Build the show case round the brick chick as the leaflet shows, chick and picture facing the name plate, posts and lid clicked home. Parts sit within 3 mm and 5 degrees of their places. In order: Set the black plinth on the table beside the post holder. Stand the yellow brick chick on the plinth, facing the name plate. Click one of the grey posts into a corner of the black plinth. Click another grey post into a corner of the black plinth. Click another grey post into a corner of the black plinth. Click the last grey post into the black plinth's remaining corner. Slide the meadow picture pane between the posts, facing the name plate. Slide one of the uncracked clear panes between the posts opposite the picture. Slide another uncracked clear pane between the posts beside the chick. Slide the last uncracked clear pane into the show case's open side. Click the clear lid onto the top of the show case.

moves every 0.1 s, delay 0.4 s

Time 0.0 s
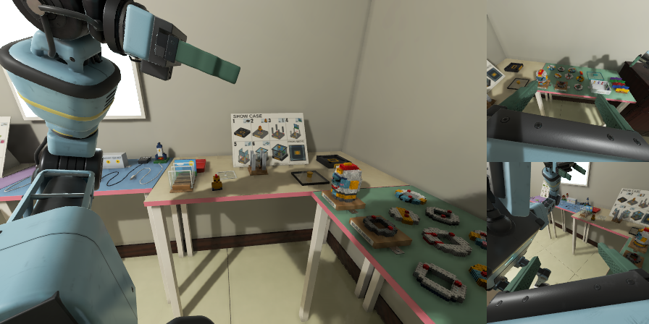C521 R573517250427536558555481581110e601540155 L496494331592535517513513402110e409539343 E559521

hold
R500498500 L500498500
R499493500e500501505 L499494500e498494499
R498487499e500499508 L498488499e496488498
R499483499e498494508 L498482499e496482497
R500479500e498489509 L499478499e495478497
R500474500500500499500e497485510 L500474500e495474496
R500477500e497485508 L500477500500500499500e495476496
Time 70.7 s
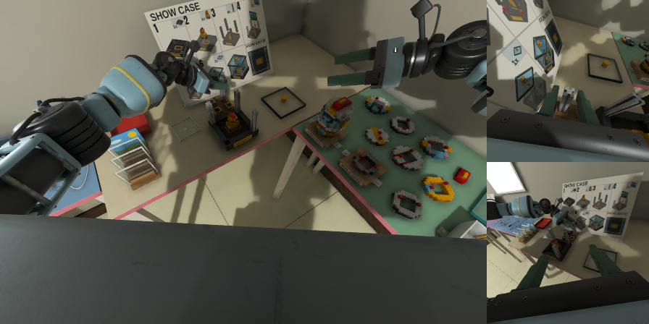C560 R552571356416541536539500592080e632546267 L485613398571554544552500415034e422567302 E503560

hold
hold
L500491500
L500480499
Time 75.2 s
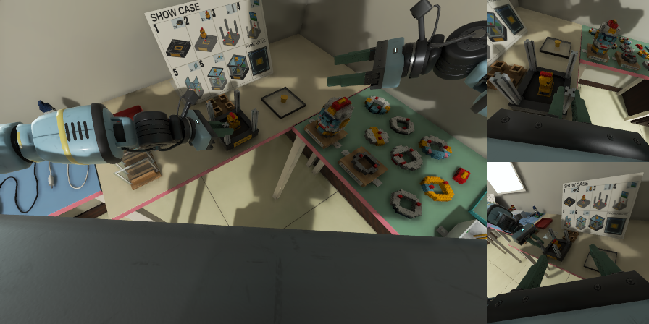C560 R552571356416541536539500592080e632546267 L491610342572552546554499416015e383561285 E503560

hold
L499498499
hold
hold
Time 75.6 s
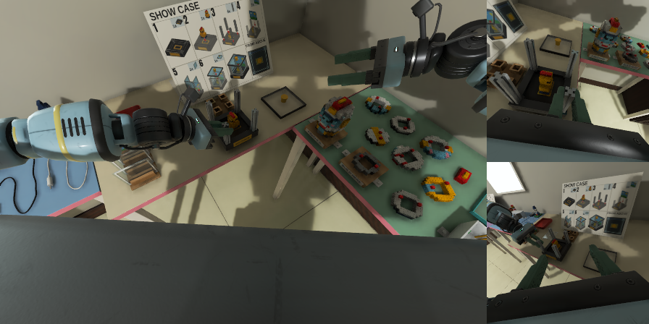C560 R552571356416541536539500592080e632545266 L491609341571555545554499416015e384559285 E503560

hold
L500500500
L500502500500500500519
hold
L499502500
hold
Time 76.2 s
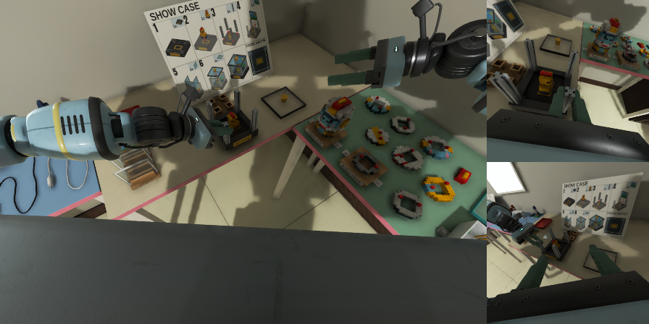C560 R552571356416541536539500592080e632546266 L491609341571555544554498416015e384559285 E503560

hold
hold
Le500505498
Le499514494
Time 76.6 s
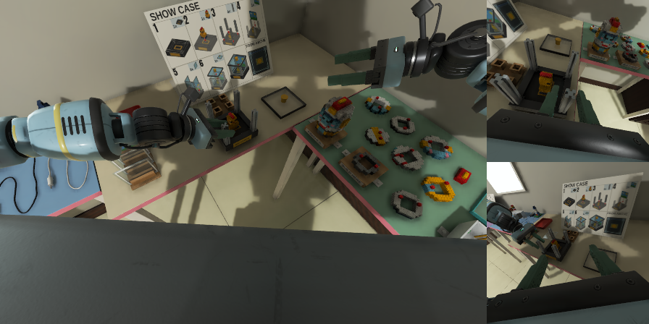C560 R552571356416541536539500592080e632546266 L491609341571555544554498416034e384559285 E503560

Le499520492
Le500522491
Le501523490
L501500500e503524490
Le504525489
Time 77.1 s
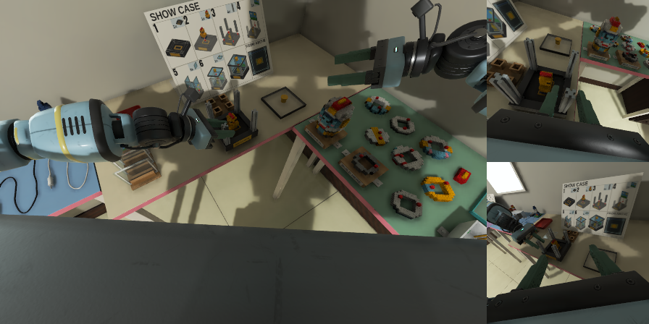C560 R552571356416541536539500592080e632546267 L491610341571555544554498416034e383564283 E503560

L500501500e505525489
L500501499e506526488
Le508526488
L501500500501500501500e510526488
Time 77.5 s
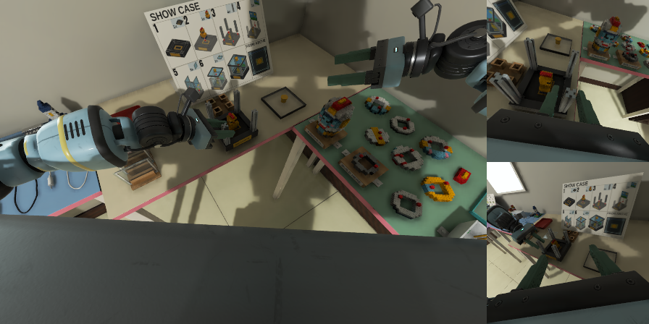C560 R552571356416541536539500592080e632546267 L491610341571555544554498416034e384574279 E503560

Le512527487
L501500500500500500500e514528486
Le516527486
L500501500e518527486
